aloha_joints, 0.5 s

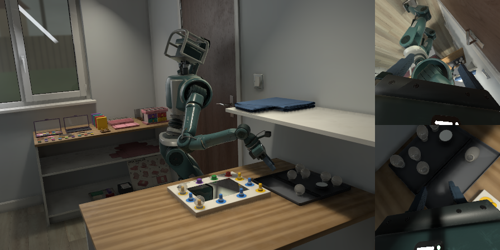R joints -27 37 54 101 -125 70 -16, 311 -643 92, 59 -21 -78, -31 -95 2, 54. L joints 153 -6 76 125 20 105 126, 101 362 418, 14 -57 -81, 84 -37 40, 110. Torso joints 381. Base. Camera -270 -2020 618, 14 97 -21, 99 -15 -6
[2.668, -0.104, 1.327, 2.188, 0.344, 1.824, 2.192, 1.00, -0.475, 0.653, 0.939, 1.755, -2.184, 1.216, -0.271, 0.49, 0.381, 0.000, 0.000, 0.000]

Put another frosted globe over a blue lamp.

[2.669, -0.105, 1.327, 2.187, 0.343, 1.825, 2.192, 1.00, -0.360, 0.688, 0.755, 1.684, -2.214, 1.132, -0.277, 0.49, 0.381, 0.000, 0.000, 0.000]
